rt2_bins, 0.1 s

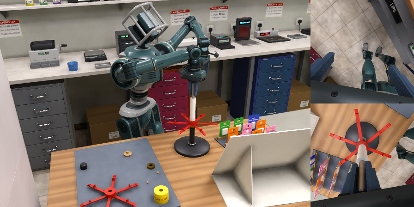R 490 -235 324, 0 1 -100, -100 3 0, 14. L 328 256 245, 0 0 -100, 0 -100 0, 110. Base. Camera 1074 -1482 907, -49 76 -42, 85 53 -3

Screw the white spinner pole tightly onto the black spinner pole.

0 129 128 128 127 129 88 254 128 128 128 128 128 128 0 128 128 128
